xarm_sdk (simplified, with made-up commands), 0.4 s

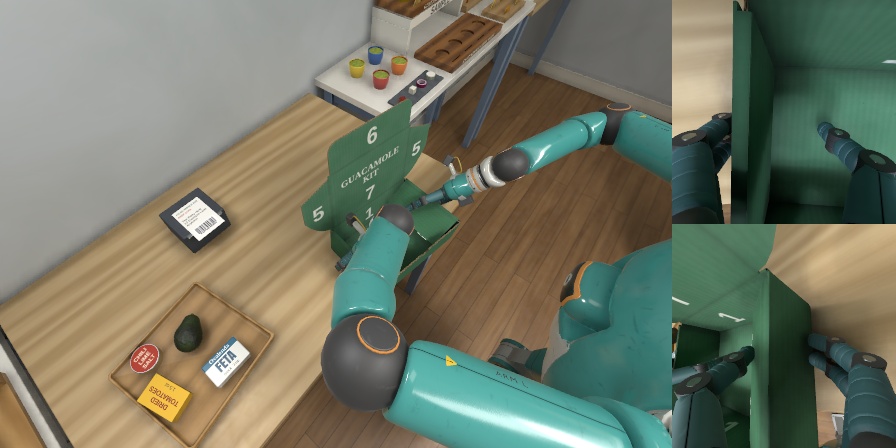R 518 -99 864, 58 41 -71, -10 -82 -56, 58, tips 0 -40 145, 12 34 147, -12 36 146. L 542 118 842, 29 0 -96, -15 -99 -5, 74, tips 0 47 146, 12 -45 147, -12 -45 147. Base. Camera 327 433 1564, 37 -41 -83, -75 -66 -1
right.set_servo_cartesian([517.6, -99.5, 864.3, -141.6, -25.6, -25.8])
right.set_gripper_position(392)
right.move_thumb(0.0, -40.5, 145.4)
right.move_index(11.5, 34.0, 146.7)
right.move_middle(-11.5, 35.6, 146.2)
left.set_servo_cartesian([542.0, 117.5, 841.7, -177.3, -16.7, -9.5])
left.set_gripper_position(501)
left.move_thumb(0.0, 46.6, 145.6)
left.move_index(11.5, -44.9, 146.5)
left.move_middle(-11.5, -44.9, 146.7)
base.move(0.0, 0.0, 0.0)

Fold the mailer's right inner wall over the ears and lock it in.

right.set_servo_cartesian([538.1, -102.4, 863.2, -174.5, -38.8, -11.5])
right.set_gripper_position(279)
right.move_thumb(0.0, -29.1, 144.4)
right.move_index(11.5, 27.3, 145.6)
right.move_middle(-11.5, 28.2, 146.1)
left.set_servo_cartesian([541.2, 117.9, 836.0, -176.4, -16.4, -9.8])
left.set_gripper_position(520)
left.move_thumb(0.0, 48.9, 146.1)
left.move_index(11.5, -45.0, 146.4)
left.move_middle(-11.5, -46.0, 146.6)
